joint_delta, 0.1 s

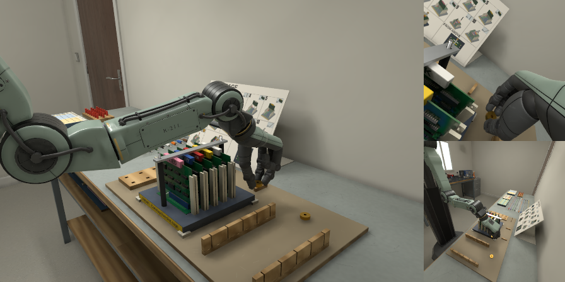R joints 5 17 85 10 -64 -15, 705 -7 95, 4 1 -100, 99 15 4, 15, tips 19 34 149, 31 67 150, 8 70 150, -14 50 70. Torso joints 785. Base. Camera 236 -585 447, 48 82 -32, 86 -51 -4

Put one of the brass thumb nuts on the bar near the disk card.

R488511563522419472485t501511498i499496499m500496498r500501499 B500500500
